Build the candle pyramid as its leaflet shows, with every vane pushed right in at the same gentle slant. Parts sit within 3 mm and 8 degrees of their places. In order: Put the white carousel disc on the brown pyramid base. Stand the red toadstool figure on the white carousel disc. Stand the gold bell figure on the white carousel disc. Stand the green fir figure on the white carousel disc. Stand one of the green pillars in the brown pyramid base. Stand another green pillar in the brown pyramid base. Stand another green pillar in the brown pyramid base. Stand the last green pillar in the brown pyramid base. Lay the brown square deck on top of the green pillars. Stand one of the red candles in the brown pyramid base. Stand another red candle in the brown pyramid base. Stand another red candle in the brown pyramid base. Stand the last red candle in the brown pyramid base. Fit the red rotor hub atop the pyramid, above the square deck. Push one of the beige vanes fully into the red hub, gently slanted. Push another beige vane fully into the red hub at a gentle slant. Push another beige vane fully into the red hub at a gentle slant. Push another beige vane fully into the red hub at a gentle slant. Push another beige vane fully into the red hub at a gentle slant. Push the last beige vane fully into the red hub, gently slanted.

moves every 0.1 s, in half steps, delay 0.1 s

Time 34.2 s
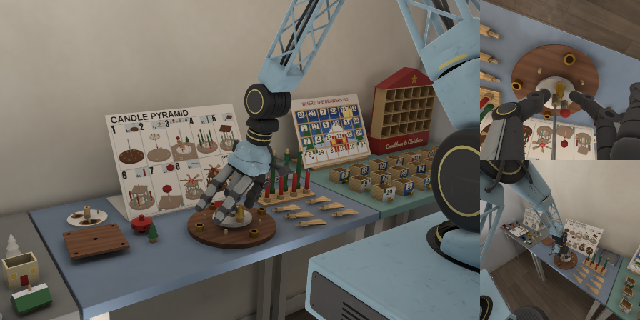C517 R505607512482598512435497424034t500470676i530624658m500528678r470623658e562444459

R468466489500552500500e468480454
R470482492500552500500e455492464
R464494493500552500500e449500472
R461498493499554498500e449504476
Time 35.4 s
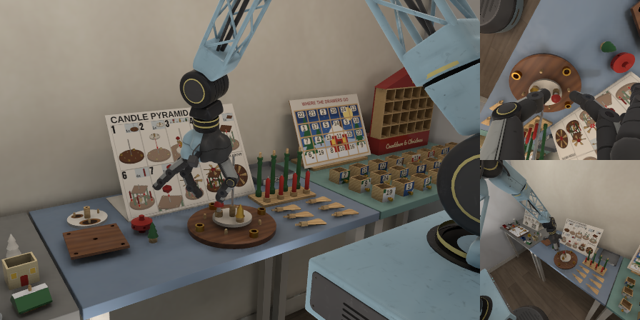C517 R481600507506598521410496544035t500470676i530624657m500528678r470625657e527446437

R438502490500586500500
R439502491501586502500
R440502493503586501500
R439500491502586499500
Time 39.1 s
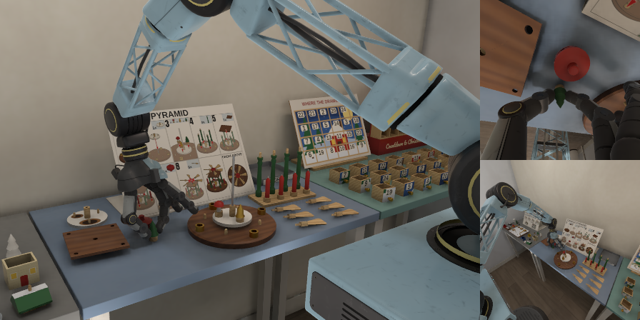C517 R450618499519598491564494577015t500480675i530614665m500518677r470615665e492479435

R507404505498502501500i500492505r500492505
R518388510497508499500i500492505r500492505
R533384518499516498500i500492505r500494504
R547390526499522498500i500492504r500493504
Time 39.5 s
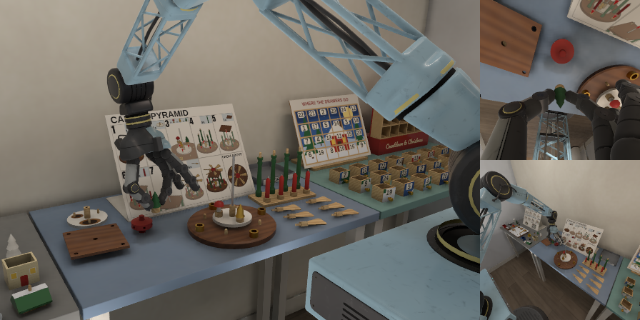C517 R454596501518598490568495573015t500480675i530604671m500518677r470606671e500466432

R562398535500528500500i500492504r500495503
R577412545500536500500i500493503r500498501
R590426551499542498500r500498501
R597438555499544498500
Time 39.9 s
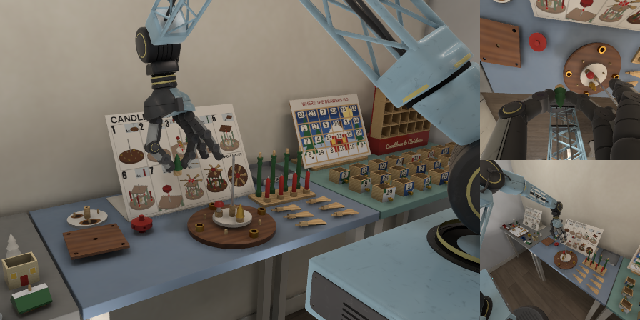C517 R470577510515598486585495553015t500480675i530595675m500518677r470601674e512456432

R598444556499544498500
R599454554500544500500
R599470554500544500500
R588498551499540498500
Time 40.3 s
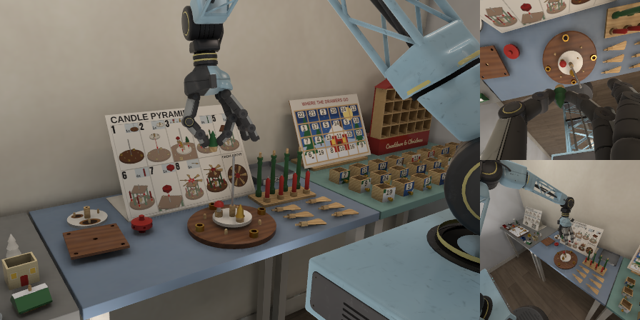C517 R491567522509598482597495522015t500480675i530595676m500518677r470600674e521450437

R573530541499532498500
R549558529500522500500
R531568517502514499500e483528526
R514570508
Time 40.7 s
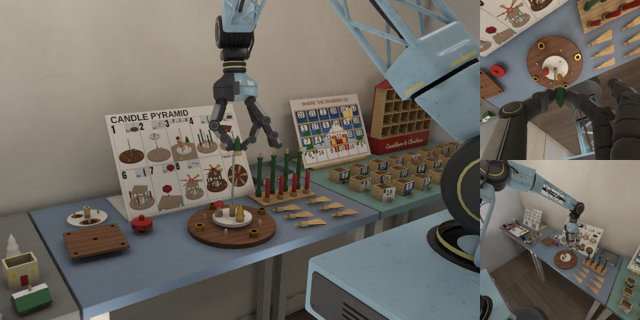C517 R502577528506598480600495504015t500480675i530595676m500518677r470600674e521454444

R504570502
R501568502
R501566502
R500566500
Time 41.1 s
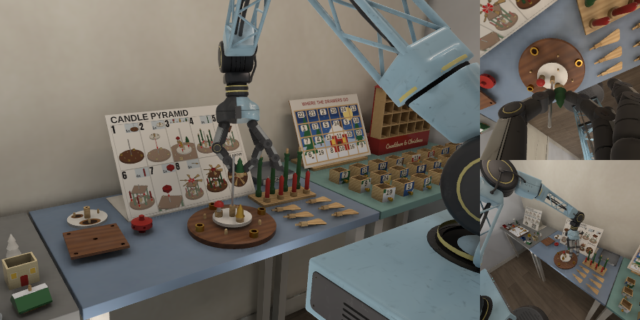C517 R503592529507598480600494503015t500480675i530595676m500518677r470600675e517461449

R500566500
R500562500
R501556502
R502540499
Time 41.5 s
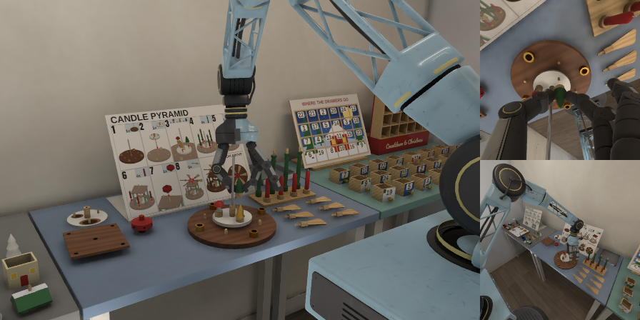C517 R503604529507598480600494504015t500480675i530595676m500518677r470600675e514466452

hold
R499502498
hold
hold
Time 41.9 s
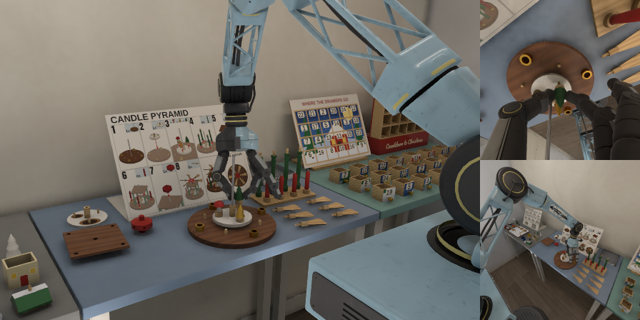C517 R503608529506598480600494503015t500480675i530595676m500518677r470600675e513468454

R500508500499502503500
R500516500500502504500
R501520502
R500514500
R500508500
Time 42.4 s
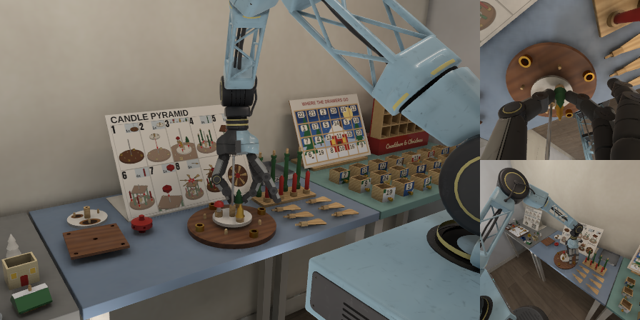C517 R503611529504598480600496503015t500480675i530595676m500518677r470600675e513469455

hold
hold
hold
R500508500
R500514500
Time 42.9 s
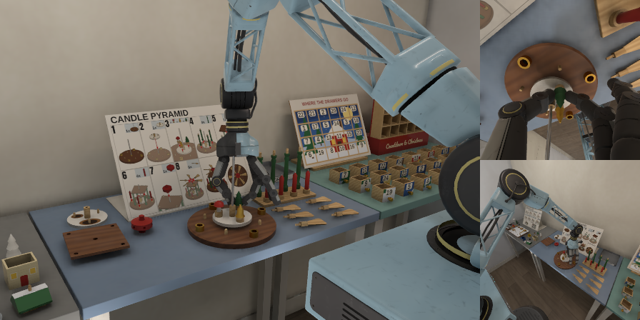C517 R503612529504598480600496503015t500480675i530595676m500518677r470600675e513470456

hold
R500504500
hold
hold
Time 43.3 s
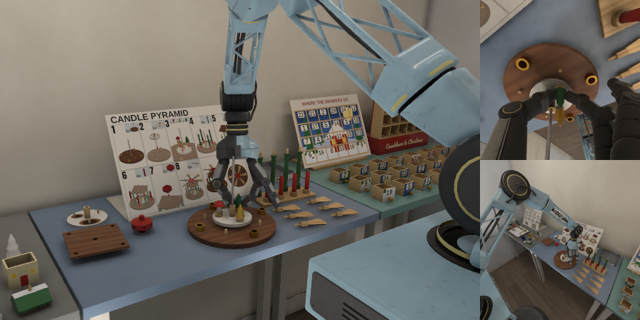C517 R503614529504598480600496503015t500480675i530595676m500518677r470600675e513471456

Rt500508497m500489496r500499500
Rt500503499m500496499
Rt500499500m500501500r500501500
Rr500501500
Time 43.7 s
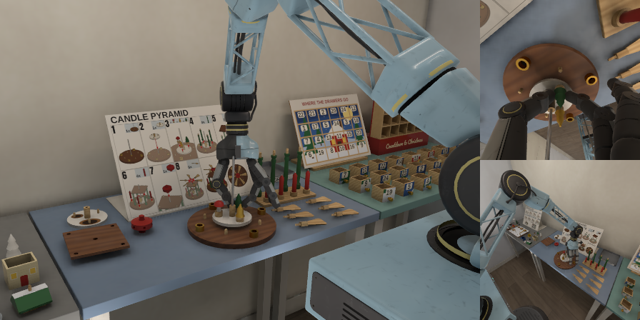C517 R503614529504598480600496503016t500479675i530595676m500519677r470599675e513471456

Rt500499500
Rt500499500m500501500
Rt500496500i500502499m500503500r500501499
Rt500495500m500504500
hold
